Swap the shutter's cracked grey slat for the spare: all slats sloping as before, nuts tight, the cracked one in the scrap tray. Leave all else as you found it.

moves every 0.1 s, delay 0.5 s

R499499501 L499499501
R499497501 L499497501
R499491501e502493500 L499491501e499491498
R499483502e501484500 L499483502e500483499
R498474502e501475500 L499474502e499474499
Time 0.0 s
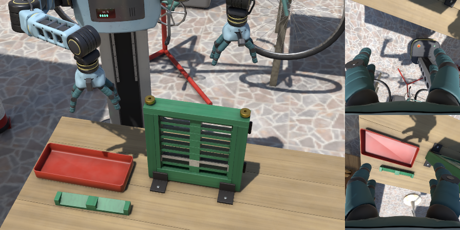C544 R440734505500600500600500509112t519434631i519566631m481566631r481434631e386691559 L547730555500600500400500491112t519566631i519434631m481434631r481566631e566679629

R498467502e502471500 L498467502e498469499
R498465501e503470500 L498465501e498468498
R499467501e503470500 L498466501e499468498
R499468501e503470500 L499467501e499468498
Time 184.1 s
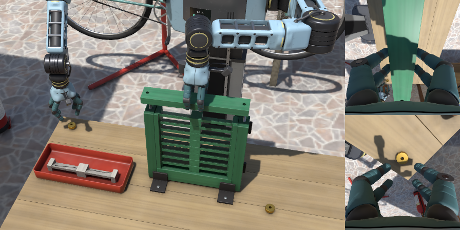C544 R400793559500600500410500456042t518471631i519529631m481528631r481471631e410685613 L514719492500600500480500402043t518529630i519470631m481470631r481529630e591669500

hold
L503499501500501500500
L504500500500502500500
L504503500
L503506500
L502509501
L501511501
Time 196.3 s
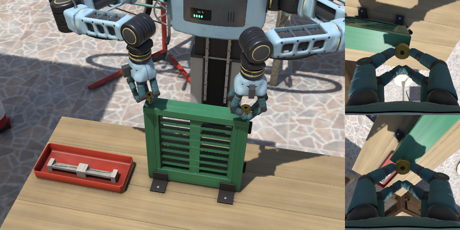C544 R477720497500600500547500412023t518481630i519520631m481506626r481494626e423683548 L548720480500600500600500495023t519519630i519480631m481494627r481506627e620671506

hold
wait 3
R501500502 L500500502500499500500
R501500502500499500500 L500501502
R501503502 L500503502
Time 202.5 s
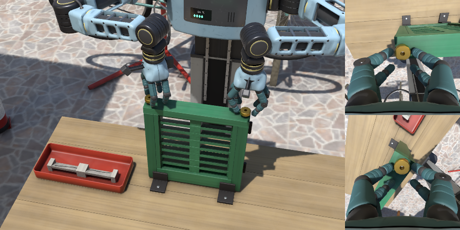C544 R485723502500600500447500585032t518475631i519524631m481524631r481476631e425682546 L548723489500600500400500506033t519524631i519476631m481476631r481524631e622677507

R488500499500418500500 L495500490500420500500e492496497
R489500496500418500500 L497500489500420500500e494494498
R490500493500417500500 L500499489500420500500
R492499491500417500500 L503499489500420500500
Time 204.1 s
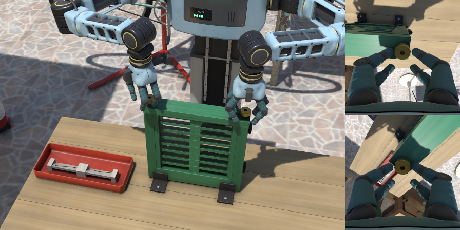C544 R477723497500600500554500416033t518475631i519525631m481524631r481476631e423684548 L548723480500600500599500488033t519525631i519476631m481476631r481524631e620673506

R500500502500501500500m500495500r500505500 Lt500496500i500504500m500505500r500495500
R500500502500502500500t500498500i500501500m500495500r500505500 L500499501500502500500t500502500i500499500m500505500r500495500
R500501502500506500500r500505500 L499499501499505500500m500505500r500495500
R500501503500512500500t500507497i500489496m500492497r500508497 L498500502499512500500t500496499i500505499m500503499r500497499
R499500506500530500500t500514496i500479493m500485494r500515494e498497503 L496500503499531500500t500489497i500515496m500510496r500490496e494498498
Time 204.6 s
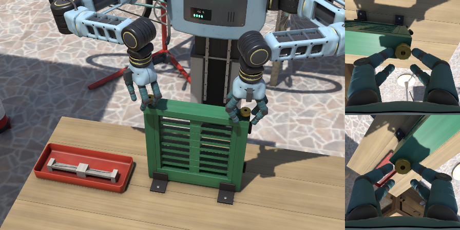C544 R477723497500600500555500416029t518478631i519523631m481522631r481478631e423684548 L548723480500600500599500489028t519522631i519478631m481478631r481522631e620673506

R498499509500550500500t500518494i500474490m500480490r500519490e496496505 L493500505500550500500t500484495i500522492m500517492r500483492e492498497
R499499512500565500500m500485493r500514493 L492499507500565500500t500484494i500524490m500518492r500482492
R500499513500573500500m500490495 L492499509500572500500t500484494i500525490
R503499513500575500500 L493499511500576500500m500509496r500491496
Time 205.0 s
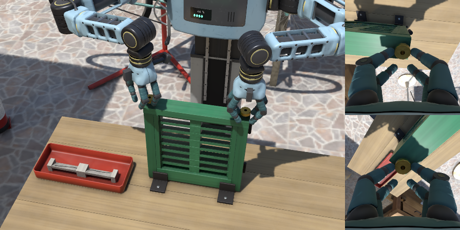C544 R477723497500600500552500415029t518478631i519523631m481516631r481484631e423684548 L547723480500600500599500485029t519523631i519478631m481484631r481516631e619673506

R505499513500577500500 L495499513500577500500
R507499511500577500500 L497499513499577500500
R509499510500577500500 L500499514499577500500
R510499508500577500500 L503499513499577500500
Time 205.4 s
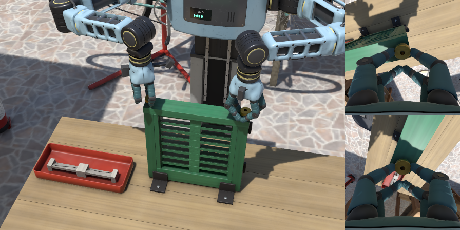C544 R477723500500600500494500400023t518481630i519520631m481505627r481494627e421683550 L545723481500600500573500431023t519519631i519480631m481494626r481506626e618673505

R511499506500577500500e503497495 L505499513500577500500e505501502
R512499503500577500500 L507499511500577500500
R512499501500577500500 L509499510500577500500
R512499498500577500500 L511499508500577500500
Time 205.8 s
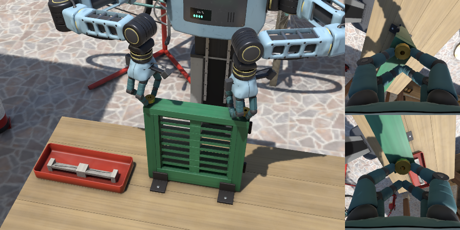C544 R478723503500600500430500429023t518481630i519520631m481505627r481494627e421684551 L543723484500600500509500400023t519519631i519480631m481494627r481506627e617675505

R511499496500578500500 L512500506499576500500
R509500494499578500500 L513499503499577500500
R508500492499578500500 L513499500499577500500
R505499491499577500500 L512499498500577500500e508503504
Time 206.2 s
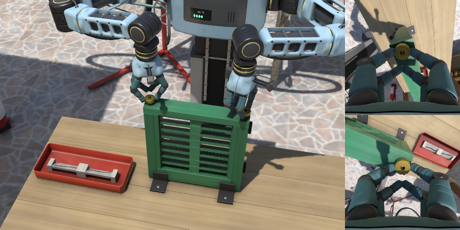C544 R482723504500600500400500503023t518481631i519520631m481505627r481494627e422683549 L545723488500600500433500426023t519519631i519480631m481494627r481506627e619675506

R503499490500577500500 L511499495500577500500e508501504
R500499490500577500500 L510499493500577500500
R498499490500577500500e504495495 L508499492499577500500
R496499490500577500500 L506499490499576500500
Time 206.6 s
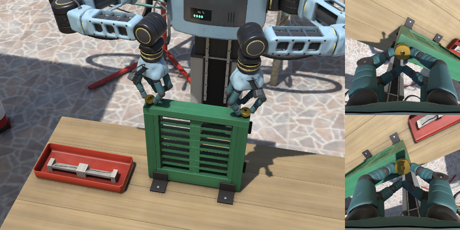C544 R485723502500600500435500576023t518480631i519520631m481505627r481494627e425683546 L548723490500600500400500499023t519519631i519480631m481494627r481506627e623677507

R494499492500578500500 L504499489499576500500
R491499493500578500500 L501499489500577500500
R490500495500578500500 L498499489500577500500
R489499497500577500500 L496499489500577500500
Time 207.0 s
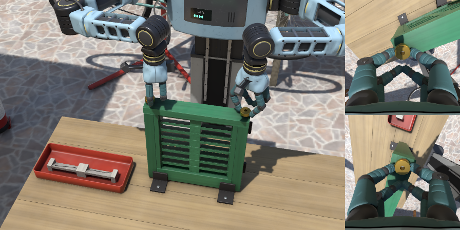C544 R486723499500600500512500599023t518480631i519520631m481505627r481494627e426682544 L552723488500600501432499573023t519519631i519480631m481494627r481506627e625678508

R489499500500573500500 L494499491500573500500e493500496
R491499501500554500500 L495499494499554500500
R495499502500532500500 L497499497500532500500
hold
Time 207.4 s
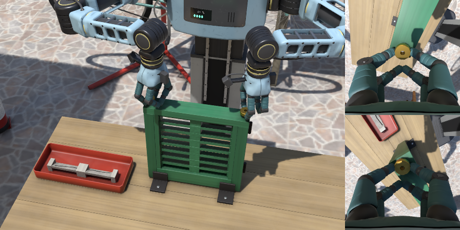C544 R484723495500600500587500550023t518480631i519520631m481505627r481494627e426682544 L553723484501600501518499598023t519519631i519480631m481494627r481506627e624679508

Rt501512496i499483494m500497499r500503499
Rt501508498i499489497m500502501r500497501
Ri499489497
Rt500507498i499490497m500501500r500499500 Lt500488496i500519493m500507497r500493497
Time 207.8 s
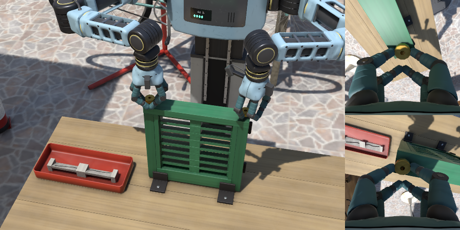C544 R481723495500600500600500491023t518481631i519520631m481505627r481494627e425682546 L552723482501600500571499570023t519519631i519480631m481494627r481506627e623679507

Rt500503499i500496499m500499500r500501500 Lt500496499i500507498m500502499r500498499
R501500501500497500500t500499500i500501500m500500499r500501500 L500499502500497501500t500501500i500499500m500499500r500501500
R502500501500488500500t500497500i500503500m500502500r500498500 L501499503500488501500t500503500i500497500m500497500r500503500
R504500501500475500500t500495500i500505500m500505500r500496500 L503499505500475501500t500505500i500495500m500495500r500505500
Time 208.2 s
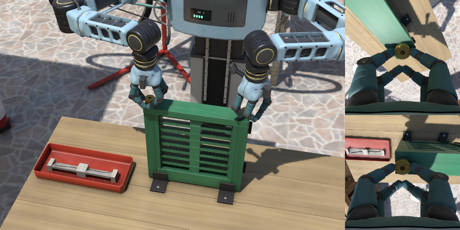C544 R480723495500600500599500483024t518480631i519521631m481506627r481492627e425682546 L551723481501600500576499565023t519519631i519480631m481494627r481506627e622679507

R507500502500456500500t500495500m500513503r500489502 L504499507500456500500t500505500i500495500m500488502r500512502
R510499503500439500500t500498500i500501500m500513503r500488503 L505500510500439500500t500503500i500498500m500487503r500513503
R511499506500428500500t500501500m500512503r500490503 L503500512500427500500t500499500m500489503r500511503
R511499508500422500500r500493502e503498496 L502500514500422500500m500493502r500507502
R509500510500420500500 L499499514500420500500m500495501r500504501
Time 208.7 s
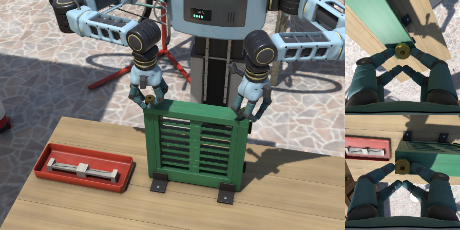C544 R481723495500600500599500490029t518478631i519523632m481508627r481491628e425682545 L551723482500600500572500569029t519522631i519478631m481492627r481508627e623679507

R508500512500419500500m500502500 L497499514500419500500m500497501r500503501e499494500
R505500513500419500500m500502500 L494499512500418500500
R502499514500419500500r500499500 L492499511501418500500
R499499513500418500500 L490500509501418500500
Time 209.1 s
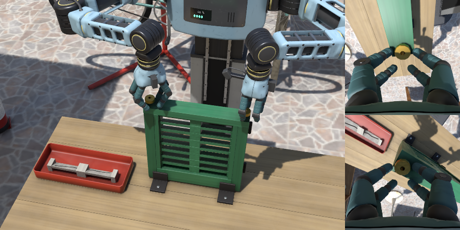C544 R484723495500600500586500550034t518475631i519525632m481521630r481479630e427682544 L553723484500600500517500599034t519525631i519475632m481479630r481521630e625679508

R496499513500418500500 L489500507500418500500
R494500512500418500500 L488500504500418500500
R492500511500419499500 L487499501500418500500e489493495
R490499509500419499500 L488499498500418500500e489493495
